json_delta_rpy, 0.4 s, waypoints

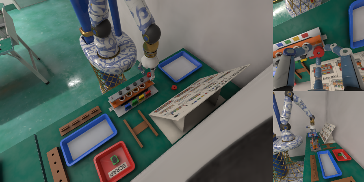R 391 93 119, -1 0 -100, 76 65 0, 39, tips 0 -28 146, 24 14 146, -24 14 146. Base. Camera 746 -204 678, -46 26 -85, 57 82 -5

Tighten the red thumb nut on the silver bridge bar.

{"arm": {"position": {"x": 0.1, "y": 0.3, "z": 0.4}, "rotation": {"roll": 0.0, "pitch": 0.0, "yaw": 53.3}, "thumb": {"thumb_x": 0.0, "thumb_y": -0.2, "thumb_z": 0.0}, "index": {"index_x": 0.4, "index_y": 0.4, "index_z": -0.1}, "middle": {"middle_x": -0.3, "middle_y": 0.2, "middle_z": 0.1}}}
